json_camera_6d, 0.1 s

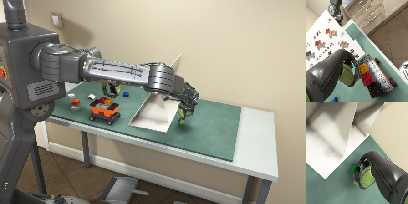R 137 98 1262, -3 89 45, 8 -44 89, 8, tips 18 32 106, 18 63 108, 7 45 63, -10 43 56, -22 42 51. L -203 -19 1282, -4 89 45, -93 -20 32, 0, tips 18 -37 106, 20 -53 107, 7 -44 69, -9 -40 60, -22 -40 55. Base. Camera 693, 4 -89 -45
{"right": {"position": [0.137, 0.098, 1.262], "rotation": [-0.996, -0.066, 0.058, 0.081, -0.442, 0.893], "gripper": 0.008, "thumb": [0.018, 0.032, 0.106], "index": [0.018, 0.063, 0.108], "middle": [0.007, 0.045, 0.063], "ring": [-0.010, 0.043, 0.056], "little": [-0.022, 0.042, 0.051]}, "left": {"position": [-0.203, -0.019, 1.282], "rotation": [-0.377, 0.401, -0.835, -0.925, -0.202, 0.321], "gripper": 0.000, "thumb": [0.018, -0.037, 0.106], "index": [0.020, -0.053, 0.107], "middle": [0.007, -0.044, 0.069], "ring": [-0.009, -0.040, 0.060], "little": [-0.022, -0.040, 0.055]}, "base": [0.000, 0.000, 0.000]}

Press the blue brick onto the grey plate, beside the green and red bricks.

{"right": {"position": [0.117, 0.082, 1.236], "rotation": [-0.999, -0.036, -0.006, 0.011, -0.446, 0.895], "gripper": 0.000, "thumb": [0.019, 0.036, 0.104], "index": [0.018, 0.060, 0.107], "middle": [0.007, 0.045, 0.063], "ring": [-0.011, 0.042, 0.056], "little": [-0.022, 0.042, 0.051]}, "left": {"position": [-0.199, -0.033, 1.314], "rotation": [-0.346, 0.411, -0.843, -0.937, -0.189, 0.292], "gripper": 0.011, "thumb": [0.018, -0.029, 0.107], "index": [0.018, -0.066, 0.108], "middle": [0.006, -0.044, 0.074], "ring": [-0.009, -0.040, 0.064], "little": [-0.021, -0.039, 0.057]}, "base": [0.000, 0.000, 0.000]}
